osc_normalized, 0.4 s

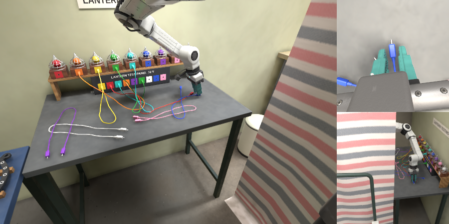R 717 -311 853, 1 -33 -95, -100 -3 0, 22. Base. Camera -33 187 1309, 76 -33 -56, -39 -92 1

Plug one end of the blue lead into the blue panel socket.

[0.002, 0.002, -0.067, 0.014, 0.001, -0.033, 1.00, 0.000, 0.000, 0.000]
